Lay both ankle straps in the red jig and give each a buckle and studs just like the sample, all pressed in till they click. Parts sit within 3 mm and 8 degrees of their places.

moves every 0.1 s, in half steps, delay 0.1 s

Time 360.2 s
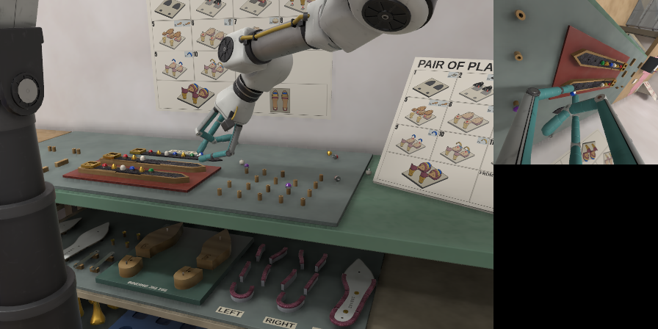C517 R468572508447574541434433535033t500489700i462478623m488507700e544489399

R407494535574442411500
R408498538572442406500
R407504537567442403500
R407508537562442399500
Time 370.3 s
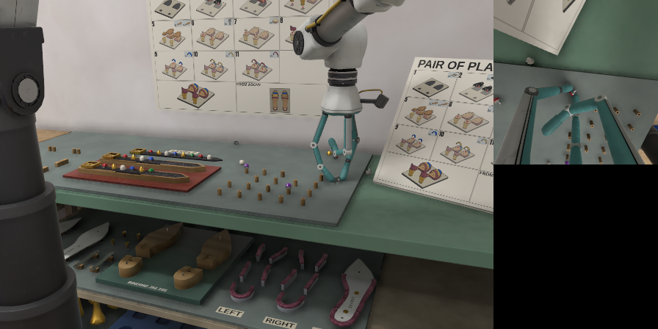C517 R548584492499600500429500430035t500486700i462478623m488507700e550472408

Rm505497499
Rt500505499m504496498
hold
Rm502494498
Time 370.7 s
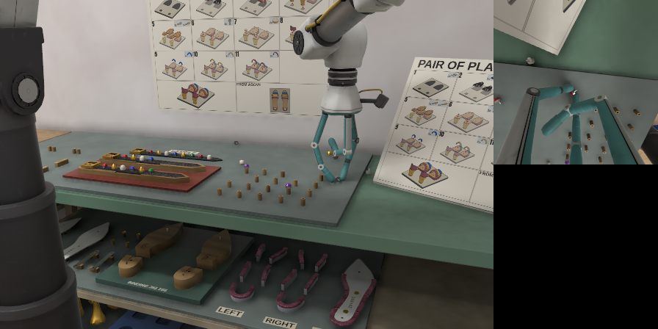C517 R548584492499600500429500430033t500488700i462478623m490507700e550472408

Rm503494498
hold
hold
R495486502499494497500
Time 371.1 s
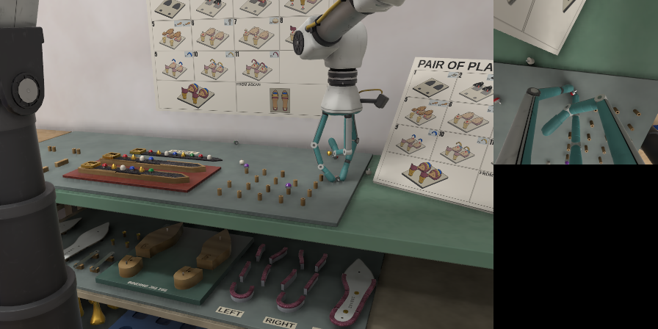C517 R548584492499600500429500430033t500488700i462478623m489507700e550472408

R490474506499484497500
R475464519497456496500
R460464532498430495500
R445474544496408494500
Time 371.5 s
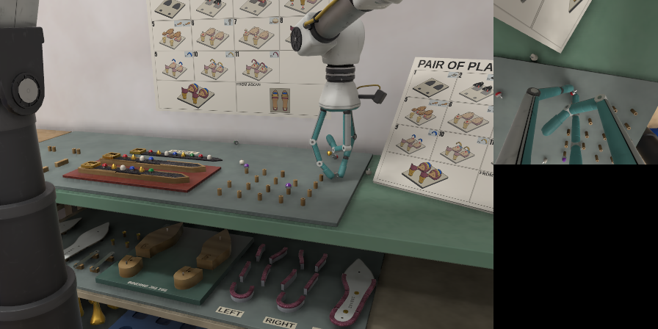C517 R547581493501600500435500424033t500488700i462478623m489507700e550471408

R439488553495398493500
R441502553492400494500e482508569
R447516545491410496500e481510566
R462522533493432497500
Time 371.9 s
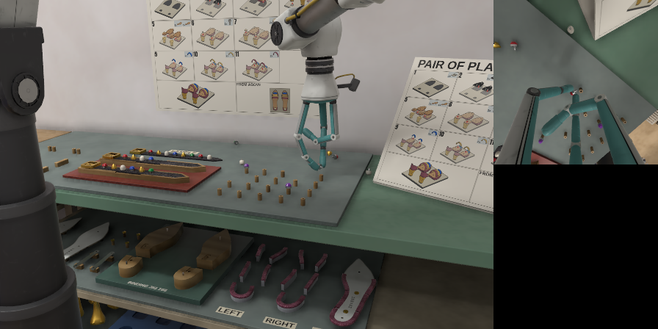C517 R538579500504600498482499402033t500488700i462478623m489507700e548472417

R475524519496456498500
R487516509
hold
hold
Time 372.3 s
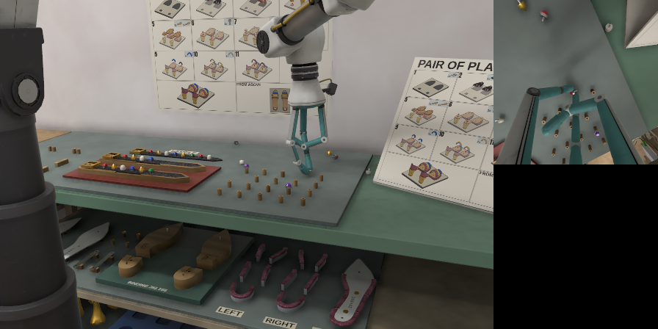C517 R534582504507600497512496401033t500488700i462478623m489507700e546474424

hold
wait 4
R496500498
R496502498
R496504498
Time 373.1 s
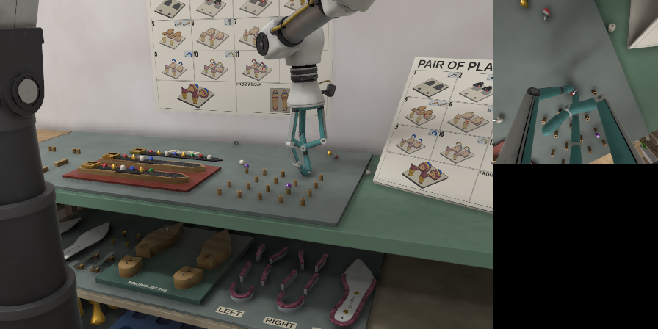C517 R533583504507600497513496401033t500488700i462478623m489507700e546474424

hold
hold
hold
Rt500498499m497502500
hold
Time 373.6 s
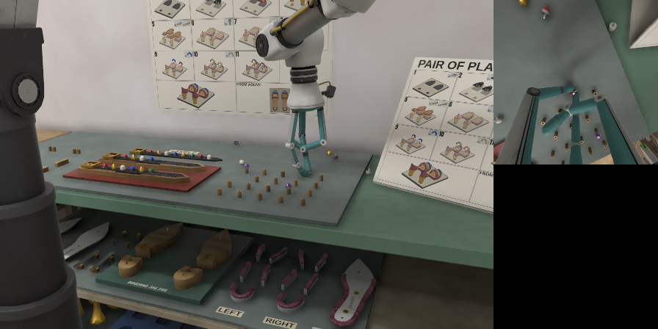C517 R533584504507600497513496401033t500488700i462478623m489507700e546474424

hold
Rt500497500m498501500
Rt500496501m497501501
Rt500496501
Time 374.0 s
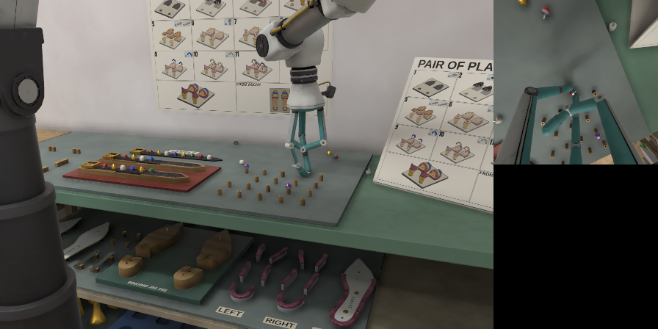C517 R533584504507600497513496401036t500486699i462478623m487508700e546474424

Rt500497501m498500501
Rt500495501m499500501
Rt500495501m500499501
Rm501499501
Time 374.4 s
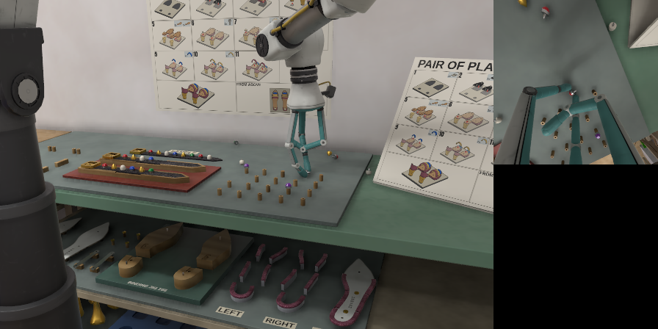C517 R533584504507600497513496401039t500482700i462478623m486508700e546474424

Rm501499500
hold
Rt500501500m501499499
Rt500502500m500500499
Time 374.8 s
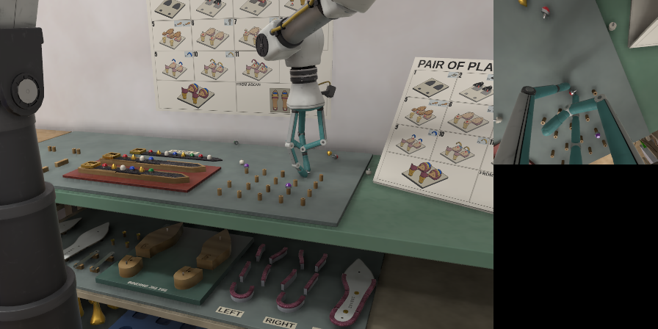C517 R533583504506600497513496401040t500480701i462478623m487507700e546474424

R498494499t500503500
R498486499t500504499m499501500
R494478499495500487500t500504499
R487474505484500464500t500500499m499501500
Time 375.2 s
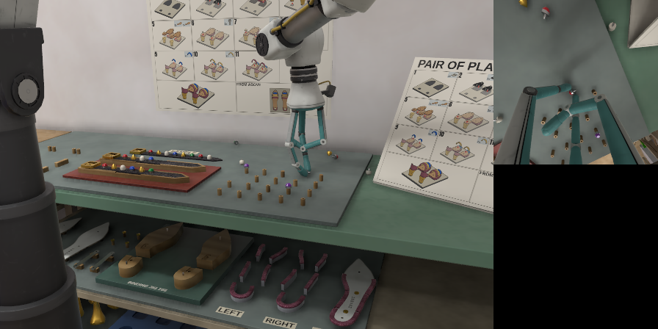C517 R533583504507600497513496401037t500484700i462478623m487508700e546474424

R479478507475500441500m498501500
R474486512469500427500t500498500
R474494512467500422500
R477500511468500420500
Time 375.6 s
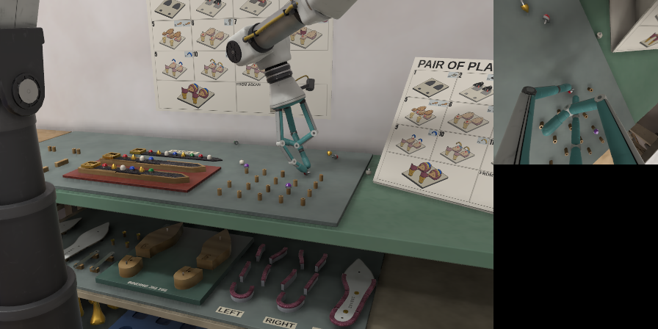C517 R533580505535592485510480402039t500483699i462478623m485509700e541476435

R478504509473500431500
R478510509
R484512506493500479500
R494516499
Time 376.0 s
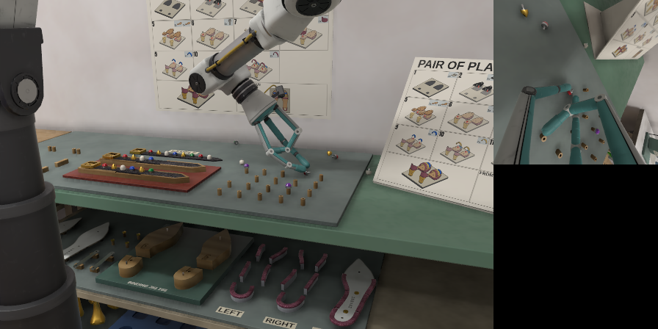C517 R531580506564572473500465406039t500482699i462478623m485509700e525484453

R503516495499500497500
R507512495
R504508495
hold
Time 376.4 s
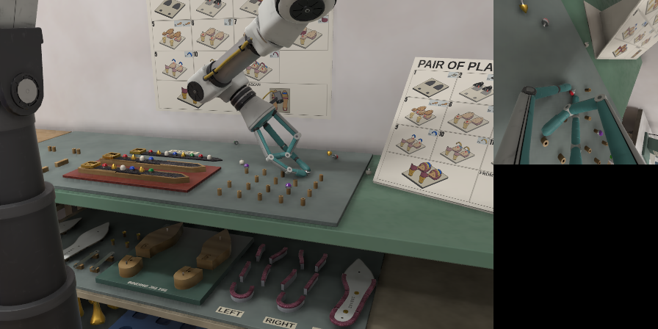C517 R532582505565571473499465406039t500482699i462478623m485509700e522486454

hold
hold
Rt500502501m503498500
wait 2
Rt500502501m503498500
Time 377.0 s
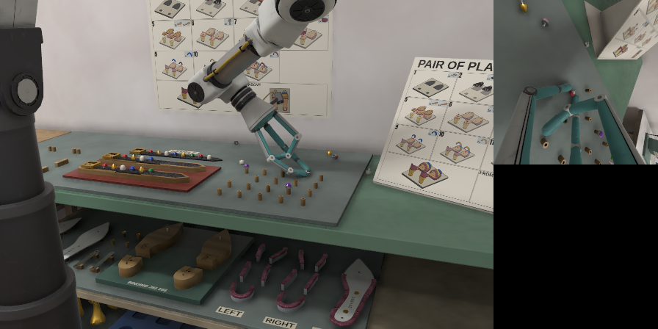C517 R532583505565571473499465406037t500484700i462478623m487507700e522486454

Rt500503500
Rt500504500
Rt500506498m503498499
Rt500506498m504497498
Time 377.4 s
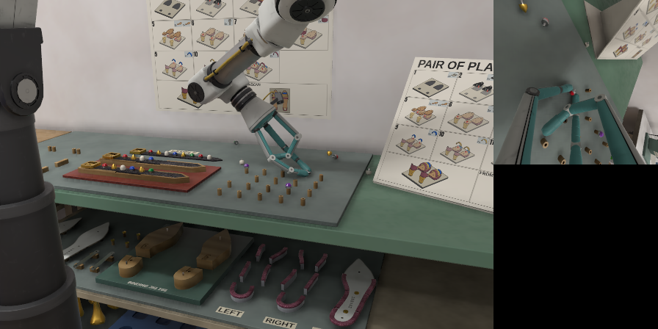C517 R532583505565571473499465406034t500486701i462478623m489507700e522486454

Rm504496498
Rm503494498
hold
hold
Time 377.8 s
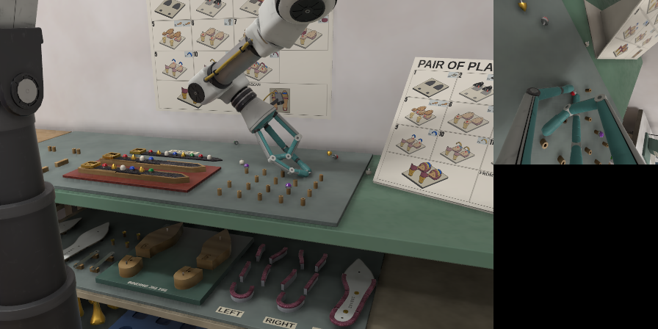C517 R532583505565571473499465406033t500489700i462478623m490508700e522486454

hold
R497488501
R496478500502500501500
R487468498508502506500
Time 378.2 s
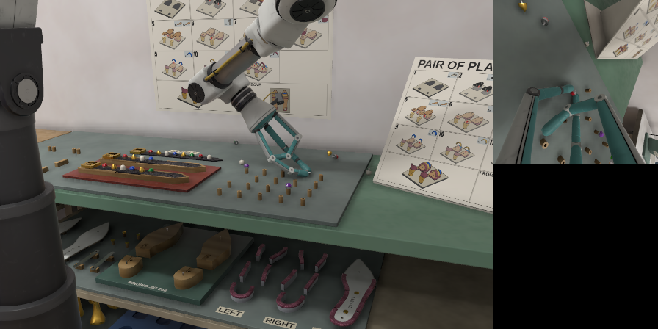C517 R532583505565571473499465406033t500488700i462478623m489507700e522486454

R472466493521504512500e541470471
R444466486539508525500e562470441
R414468480555512538500e574476411
R390472475563516548500
